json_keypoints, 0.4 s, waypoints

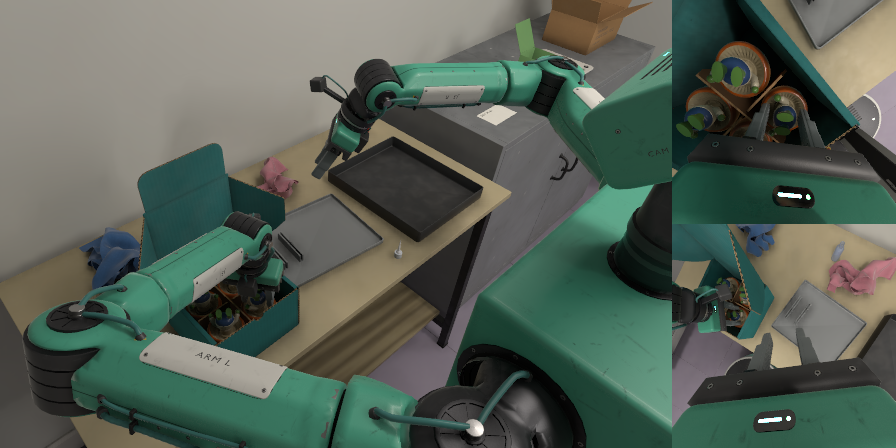R 641 -85 310, 34 33 -88, 65 -76 -3, 35. L 599 117 93, 9 -11 -99, -79 -62 0, 43. Base. Camera 31 467 906, 52 -52 -68, -68 -74 4
{"right": {"points": [600.4, -124.8, 415.3, 623.4, -64.5, 310.4, 659.3, -106.2, 308.8]}, "left": {"points": [587.6, 130.4, 211.4, 574.2, 97.3, 92.7, 623.4, 135.9, 92.8]}, "base": [0.0, 0.0, 0.000]}

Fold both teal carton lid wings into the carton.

{"right": {"points": [600.3, -122.7, 415.4, 623.3, -62.5, 310.5, 659.2, -104.1, 308.9]}, "left": {"points": [580.4, 139.4, 271.2, 567.7, 105.7, 152.5, 616.8, 144.4, 152.7]}}
